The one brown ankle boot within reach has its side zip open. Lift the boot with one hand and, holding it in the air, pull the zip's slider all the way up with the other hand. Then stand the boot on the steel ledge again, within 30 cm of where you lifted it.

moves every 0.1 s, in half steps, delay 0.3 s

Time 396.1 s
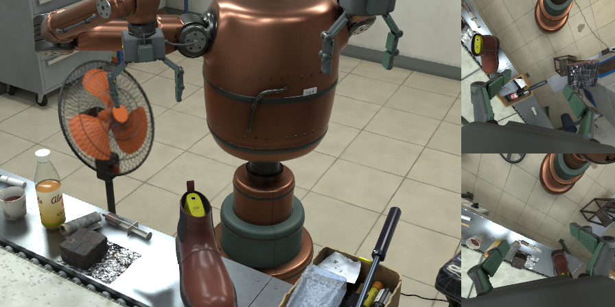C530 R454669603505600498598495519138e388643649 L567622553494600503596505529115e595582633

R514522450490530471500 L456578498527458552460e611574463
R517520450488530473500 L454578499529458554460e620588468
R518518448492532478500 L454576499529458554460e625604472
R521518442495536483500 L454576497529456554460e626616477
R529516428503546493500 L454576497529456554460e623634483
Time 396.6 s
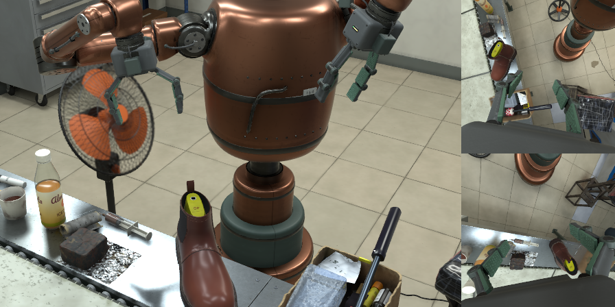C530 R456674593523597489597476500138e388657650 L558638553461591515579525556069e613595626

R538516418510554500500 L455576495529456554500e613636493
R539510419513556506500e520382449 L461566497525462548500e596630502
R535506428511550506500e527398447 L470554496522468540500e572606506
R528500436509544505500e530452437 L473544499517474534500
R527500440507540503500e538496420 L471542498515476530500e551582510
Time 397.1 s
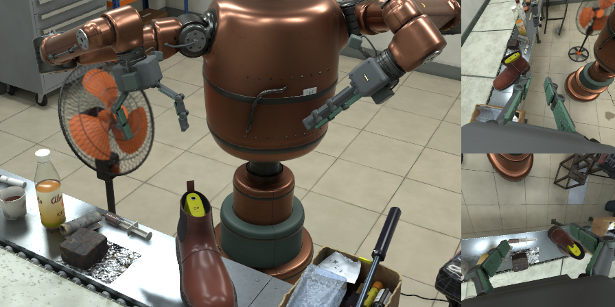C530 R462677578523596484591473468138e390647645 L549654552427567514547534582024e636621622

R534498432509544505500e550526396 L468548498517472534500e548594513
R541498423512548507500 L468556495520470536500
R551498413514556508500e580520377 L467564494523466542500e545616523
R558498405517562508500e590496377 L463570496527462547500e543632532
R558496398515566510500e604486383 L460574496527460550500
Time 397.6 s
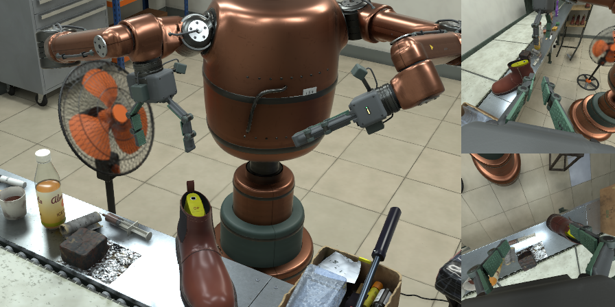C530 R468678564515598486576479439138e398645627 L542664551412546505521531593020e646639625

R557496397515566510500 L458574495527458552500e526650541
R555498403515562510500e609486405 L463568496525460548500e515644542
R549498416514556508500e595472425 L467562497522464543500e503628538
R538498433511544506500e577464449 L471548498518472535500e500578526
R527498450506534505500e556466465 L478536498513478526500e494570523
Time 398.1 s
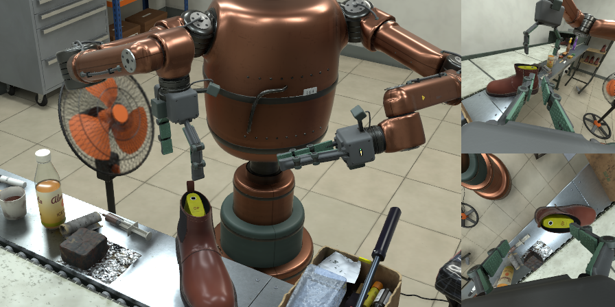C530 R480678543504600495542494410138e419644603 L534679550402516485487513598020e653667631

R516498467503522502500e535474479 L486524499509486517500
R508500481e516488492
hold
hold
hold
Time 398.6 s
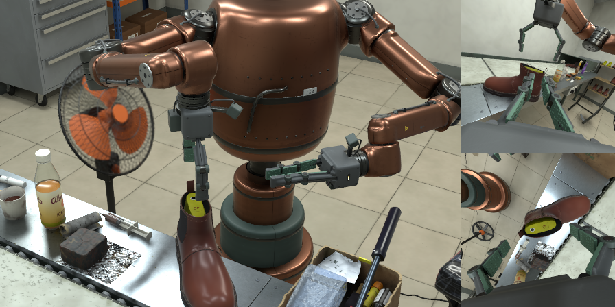C530 R486677533500600501520501402138e431639595 L530686549404500471471501596020e652680635

hold
R500518500e492500504
R498540499e488500506
R498566499
R498580499
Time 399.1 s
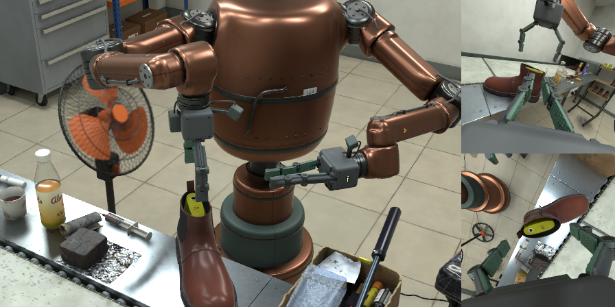C530 R486678532500600500519500402138e431638595 L530686549404500471471500596020e652682636

R500588500
R499586502
R499574502
R500558500
R500536500
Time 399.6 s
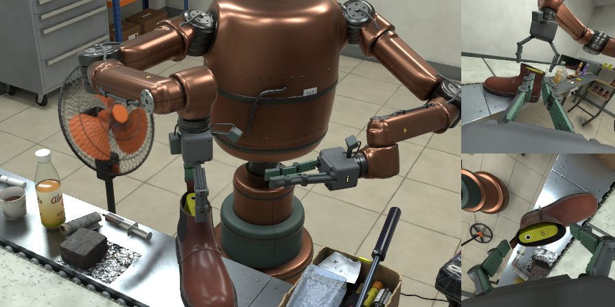C530 R485694532500600501519501402138e429643596 L530686549404500471471500596020e652682636

hold
hold
R502500501500500500460
R502498501500500500460
R502498501500500500460
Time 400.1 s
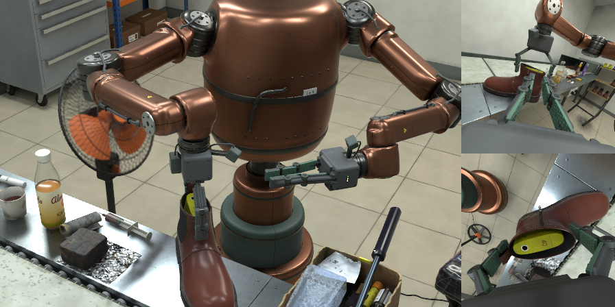C530 R485701532500600500519500402138e428647596 L530686549404500471471500596020e652682636

R502498501500500500460
R500500503500500500460
R500500503500500500490
R500500503500500500490
R500500503500500500490
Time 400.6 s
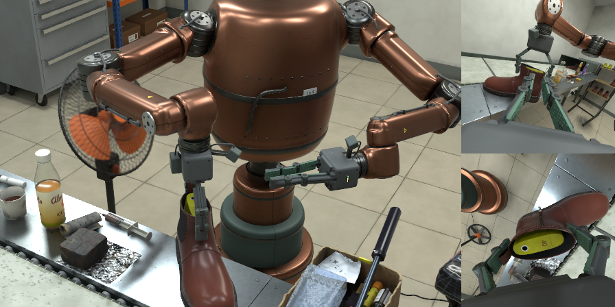C530 R485701532500600500519500402130e428647596 L530686549404500471471500596020e652682636

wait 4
R500482503
R500464503
R502430504
R509400505
R517380511494498498500
R523366519494496498500e507430503
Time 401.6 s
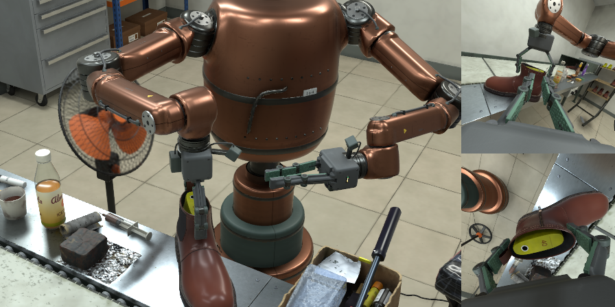C530 R485698532499600503519503402129e429645596 L530687549404500471471500596020e652682636

R532372528496494499500e512418504
R540382537496494499500e512414507
R546408545496494499500e511424509
R549428544496494499500e508442509
R541450538496494499500e504462508
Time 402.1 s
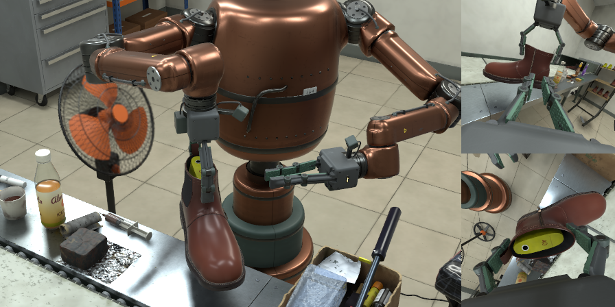C530 R489676535500600502521502402129e432635595 L530686549404500471471500596020e652682636

R532466531e505478504
R521478519497496498500e500490503
Re498494503
hold
R500492503496500499500
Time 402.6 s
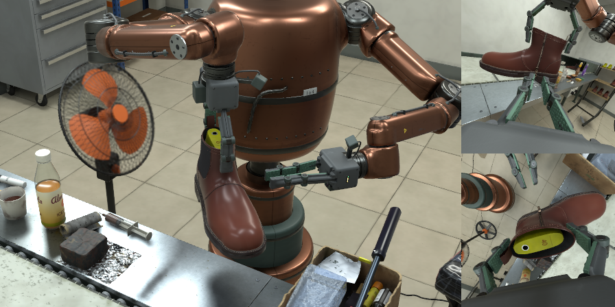C530 R498665543499600501525501403129e434624596 L530686549404500471471500596020e652682636

hold
hold
R502492501494500498500 L488498498
L475496493503500500500
L457494486504500501500
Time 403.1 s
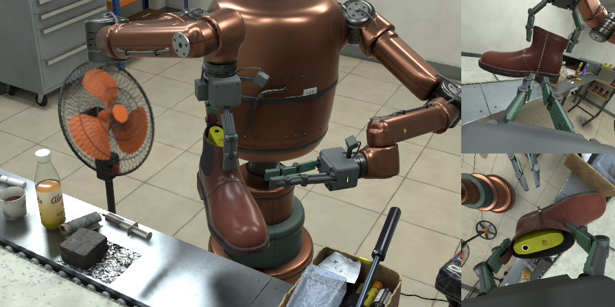C530 R498665543500600501526501403129e434624596 L530686549404500471471500596020e652682636

R499492502 L450492483504500501500
L450494483
L454494487
L463498488
L469496493
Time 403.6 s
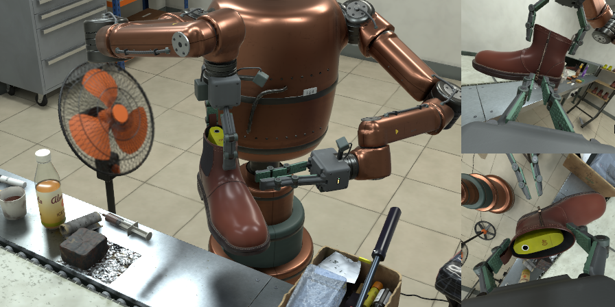C530 R498665543500600500526500403129e434624596 L522686546404500471471498596020e646681631

L481498495
hold
hold
hold
L500498503500500500480
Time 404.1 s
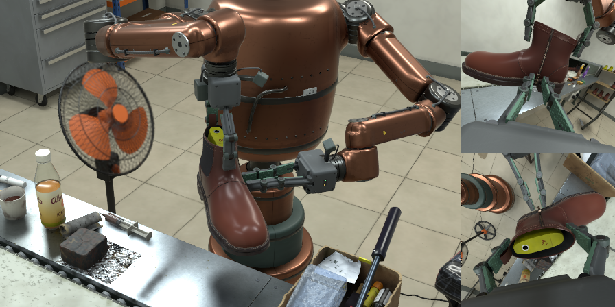C530 R498665543500600500526500403129e434624596 L516685544404500471471497596020e642680628

hold
hold
hold
hold
hold
hold
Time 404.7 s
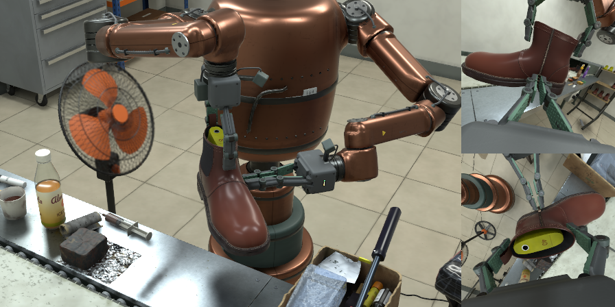C530 R498665543500600501526500403128e434624596 L516686544404500471471497596007e641680628

hold
L500498503500500500500
L500496503
L500484503
L499470502
L496450502
L494438501
L493430502
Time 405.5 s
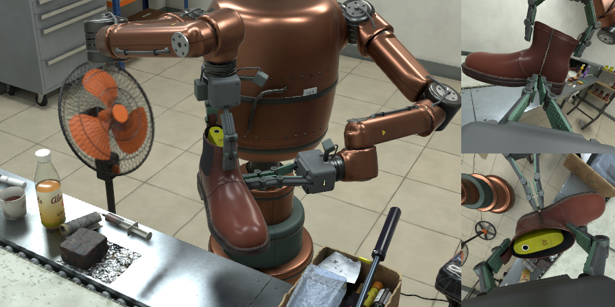C530 R498665543500600501526501404128e434624596 L516685544404500471471497596007e641680628

L492426501
L492424501
L494426501
L494434501
L494442501
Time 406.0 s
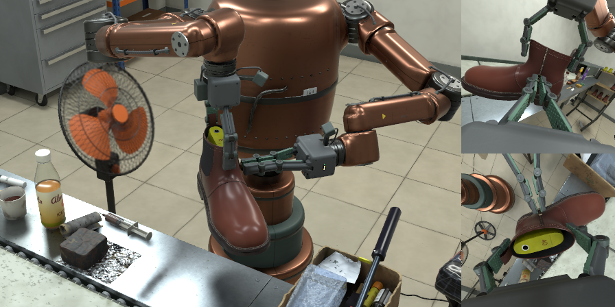C530 R498665543500600500526500404128e434624596 L515672544404500471471497596007e643668625

L496454502
L496464502
hold
hold
L499490504
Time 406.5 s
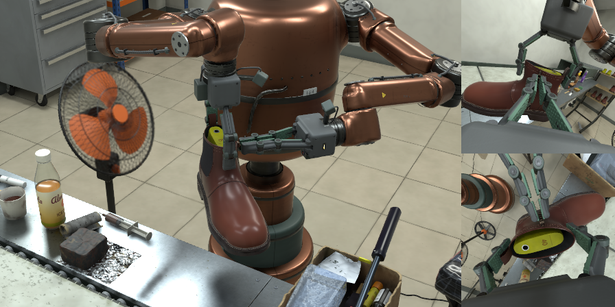C530 R498665543500600500526500403128e434624596 L513660543404501471471497596007e643659623

hold
hold
L500498503500500500500
hold
hold
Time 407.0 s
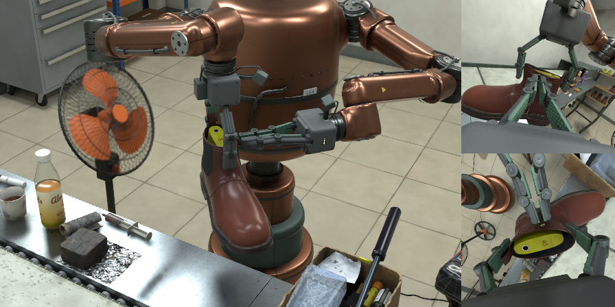C530 R498664543501600500526500404128e434624596 L513659543404501471471497596007e643658623

hold
hold
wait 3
L500498503500500500513
hold
hold
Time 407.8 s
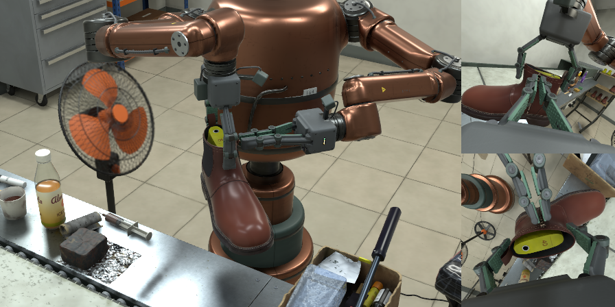C530 R498665543501600500526500404128e434624596 L513659543404501471471497596007e643657623

hold
R497492500 L505500504500500500540
R489498491496502499500 L517496508499500502500
R475508480494504498500 L533496513
R461528466494506498500 L555496521
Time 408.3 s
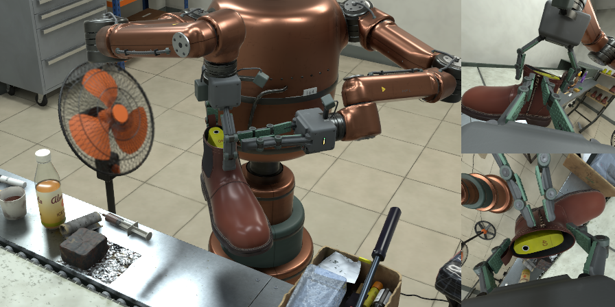C530 R498665543500600500526500403128e434624596 L513659543404501471471497596023e643657623

R450550457494508498500 L571496523
R450576457496508499500 L576498527
R454592461496508499500 L570498525e549530541
R467600471 L557500522
R477598481 L543498517
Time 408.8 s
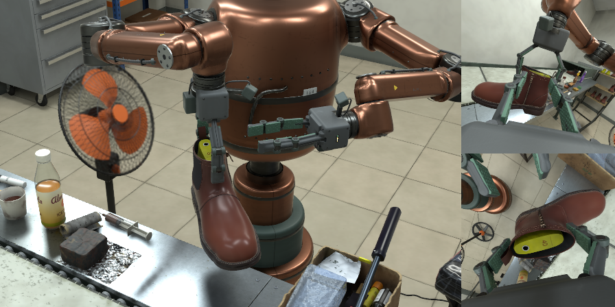C530 R491674537501600499522499403128e431628597 L524658547405501470470497595060e651659628

R489584491 L525498510
R494570498
R500550500
R500536503
R500526503
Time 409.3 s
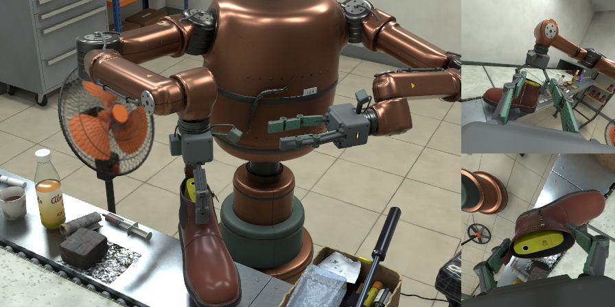C530 R486694532501600499520499402128e427636597 L532658549404501471471497596060e657663634

R500520503
R499512502
R499508502
hold
hold
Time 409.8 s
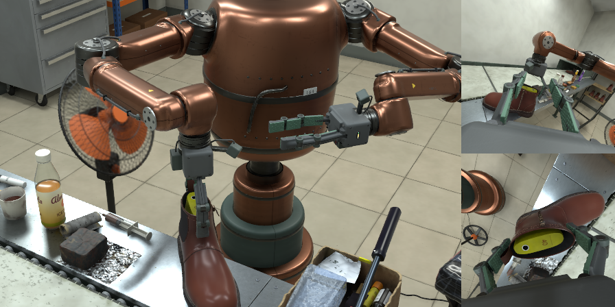C530 R486701532501600496521496402128e426639598 L532658549404500471471497596060e657663634

R500494500496500499500
hold
hold
L500498503
R500492503
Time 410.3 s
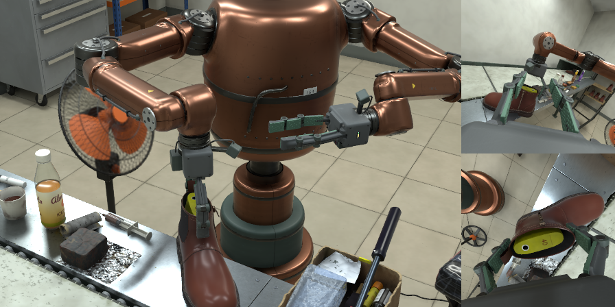C530 R486701532501600496521496402128e426639598 L532658549404500471471497596060e657663634

hold
hold
hold
R500492503
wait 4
R502498501500500500510
hold
hold
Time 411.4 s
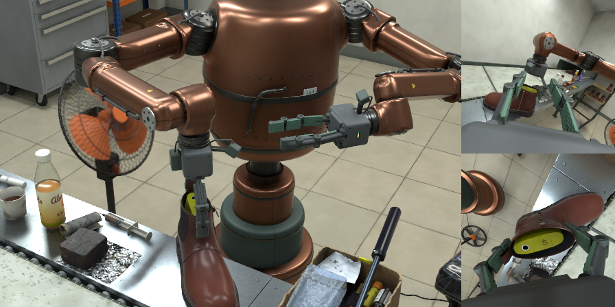C530 R486701532502600496521496402128e425639599 L532658549404500471471497596060e657663634

hold
hold
hold
R499492502502502501500
R499480502506502502500
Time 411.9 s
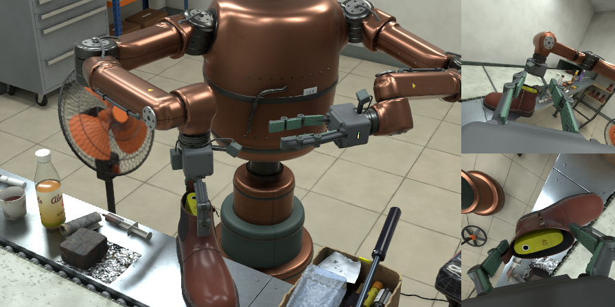C530 R486700532502600496521496402138e426639598 L532658549404500471471497596060e657663634

R500454500
R500424500
R500400500
R499394502
R500408503
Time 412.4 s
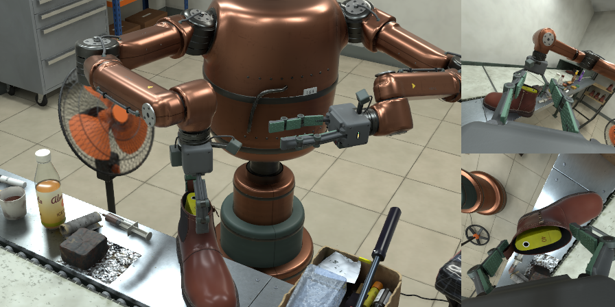C530 R486695532501600498520498402138e427637598 L532658549404500471471497596060e657663634

R502430501
R500454500
R500474500
hold
hold
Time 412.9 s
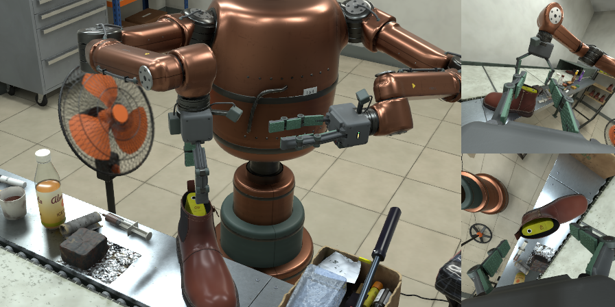C530 R486678532501600498520498402138e429630597 L532658549404500471471497596060e657663634

hold
hold
hold
hold
hold
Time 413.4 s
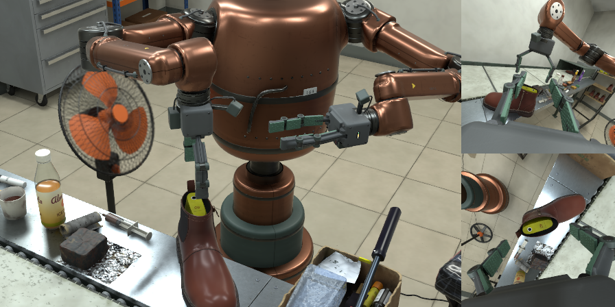C530 R486676532501600499520498402138e430629597 L532658549404500471471497596060e657663634

hold
hold
hold
hold
hold
